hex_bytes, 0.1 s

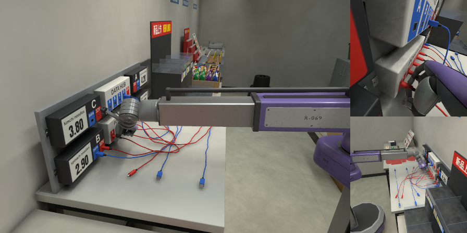R -226 462 847, -43 90 5, 13 0 99, 0, tips 15 37 105, 20 59 104, 7 33 70, -8 29 64, -17 31 56. Base. Camera 1354, 1 39 92, 100 -2 0

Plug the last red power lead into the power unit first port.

8008057FC800800800FFB8027F2800800800800800800800800800800800800800800800800
